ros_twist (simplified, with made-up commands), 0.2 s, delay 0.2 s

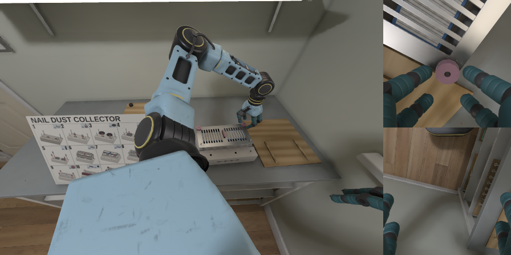R 411 -22 275, 0 0 -100, 0 100 0, 112, tips 19 -66 131, 19 66 131, -19 66 131, -19 -66 131. L 482 421 102, 8 2 -100, -31 95 0, 32, tips 19 24 131, 19 -24 131, -19 -24 131, -19 24 131. Base. Head 72 49. Camera 78 76 577, 20 63 -75, 95 -30 0

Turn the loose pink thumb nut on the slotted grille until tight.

right_twist: {linear: {x: 0.000, y: 0.000, z: 0.000}, angular: {x: 0.00, y: 0.00, z: 0.00}}
right_gripper: {position: 0.112}
right_thumb: {thumb_x: 0.000, thumb_y: 0.000, thumb_z: 0.000}
right_index: {index_x: 0.000, index_y: 0.000, index_z: 0.000}
right_middle: {middle_x: 0.000, middle_y: 0.000, middle_z: 0.000}
right_ring: {ring_x: 0.000, ring_y: 0.000, ring_z: 0.000}
left_twist: {linear: {x: -0.037, y: 0.016, z: -0.002}, angular: {x: 0.03, y: 0.00, z: 2.11}}
left_gripper: {position: 0.032}
left_thumb: {thumb_x: 0.000, thumb_y: 0.000, thumb_z: 0.000}
left_index: {index_x: 0.000, index_y: 0.000, index_z: 0.000}
left_middle: {middle_x: 0.000, middle_y: 0.000, middle_z: 0.000}
left_ring: {ring_x: 0.000, ring_y: 0.000, ring_z: 0.000}
cmd_vel: {linear: {x: 0.000, y: 0.000}, angular: {z: 0.00}}
head: {pan: 0.00, tilt: 0.00}
